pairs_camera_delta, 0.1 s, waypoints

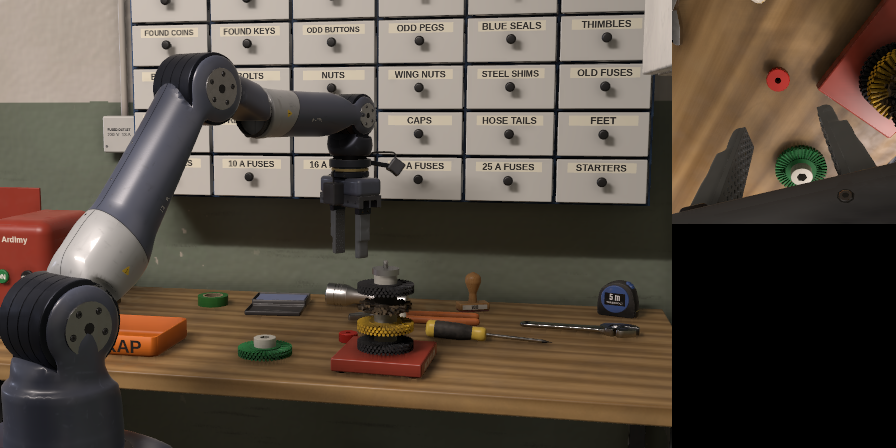R 24 41 1551, 0 99 13, 58 10 -81, 54. Camera 406, 0 -99 -13

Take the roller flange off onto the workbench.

position x=+22 y=-34 z=-58 rotation rx=-0.1 ry=+0.0 rz=+0.2
